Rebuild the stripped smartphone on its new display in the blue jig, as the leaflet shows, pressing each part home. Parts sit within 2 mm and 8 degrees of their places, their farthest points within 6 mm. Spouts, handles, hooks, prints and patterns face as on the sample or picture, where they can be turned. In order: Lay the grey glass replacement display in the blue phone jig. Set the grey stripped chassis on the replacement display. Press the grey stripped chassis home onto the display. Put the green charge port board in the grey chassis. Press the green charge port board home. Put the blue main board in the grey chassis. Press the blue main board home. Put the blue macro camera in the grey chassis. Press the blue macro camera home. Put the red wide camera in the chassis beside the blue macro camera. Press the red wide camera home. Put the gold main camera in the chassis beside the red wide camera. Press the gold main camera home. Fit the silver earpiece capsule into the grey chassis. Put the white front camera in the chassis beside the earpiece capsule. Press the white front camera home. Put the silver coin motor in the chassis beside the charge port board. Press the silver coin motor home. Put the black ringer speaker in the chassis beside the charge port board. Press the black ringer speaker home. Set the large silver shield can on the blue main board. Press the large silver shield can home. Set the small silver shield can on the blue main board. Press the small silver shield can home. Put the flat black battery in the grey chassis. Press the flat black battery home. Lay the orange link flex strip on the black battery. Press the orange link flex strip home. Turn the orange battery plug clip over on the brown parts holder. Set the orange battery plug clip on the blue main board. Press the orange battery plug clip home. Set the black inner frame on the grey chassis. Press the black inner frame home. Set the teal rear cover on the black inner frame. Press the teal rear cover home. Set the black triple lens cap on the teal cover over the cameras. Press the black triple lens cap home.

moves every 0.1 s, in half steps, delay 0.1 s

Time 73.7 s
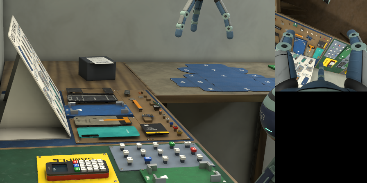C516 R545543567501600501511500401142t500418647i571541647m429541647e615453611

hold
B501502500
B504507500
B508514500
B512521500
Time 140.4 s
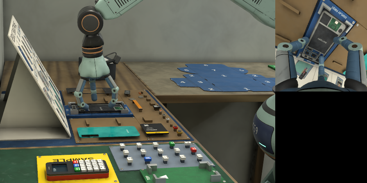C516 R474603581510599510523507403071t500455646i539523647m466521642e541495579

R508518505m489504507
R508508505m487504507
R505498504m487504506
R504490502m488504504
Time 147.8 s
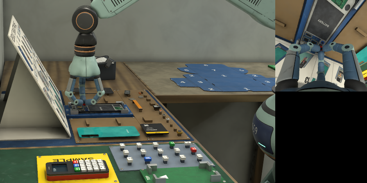C516 R465603574501600501522501402008t500489633i511506633m490506633e540497578

hold
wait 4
R500506500500498500500
R499512498497498499500
R496514498497498499500
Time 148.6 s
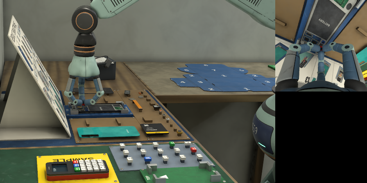C516 R465603574501600501522501403008t500489633i511506633m490506633e540498578

R497514499
R500512500
R500510500
hold
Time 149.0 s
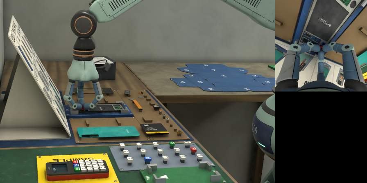C516 R464606574501600500523500403008t500489633i511506633m490506633e539500578

R500502500
hold
hold
Ri499500500m501499500
Rt500500499i499500500m501500500
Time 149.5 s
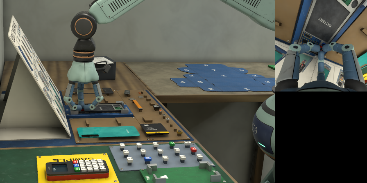C516 R464607574501600500523500403008t500489633i511506633m490506633e539500578

Rt500498500i502501500m498501500
Rt500496500i503501500m497502500
hold
Ri501500500m498501500
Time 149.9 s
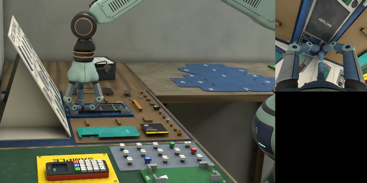C516 R464607574501600500523500403012t500486633i513507633m488507633e539500578

hold
hold
R500484500t500489500i509506500m490506500
R500468500t500481504i520512507m479512507
R505470504502500496500t500477511i525515514m475515514
